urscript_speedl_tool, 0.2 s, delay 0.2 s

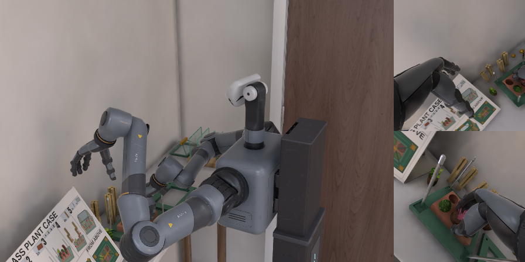R -223 957 1471, -1 100 0, -99 -1 15, 42, tips 16 18 124, 26 76 124, 6 76 125, -13 41 64. L -327 684 1298, 0 100 0, 88 0 -47, 96, tips 17 13 122, 29 -106 123, 6 -107 125, -18 -107 121. Camera 1015, -1 39 92, 100 3 0

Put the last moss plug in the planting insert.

speedl(in_tool([0.000, 0.000, -0.012, 0.00, 0.00, 0.00]), a=5) # right
rq_move(144) # right
set_thumb([0.000, 0.000, 0.000]) # right
set_index([0.000, 0.000, 0.000]) # right
set_middle([0.000, 0.000, 0.000]) # right
set_ring([0.000, 0.000, 0.000]) # right
speedl(in_tool([0.000, 0.000, 0.000, 0.00, 0.00, 0.00]), a=5) # left
rq_move(0) # left
set_thumb([0.000, 0.000, 0.000]) # left
set_index([0.000, 0.000, 0.000]) # left
set_middle([0.000, 0.000, 0.000]) # left
set_ring([0.000, 0.000, 0.000]) # left
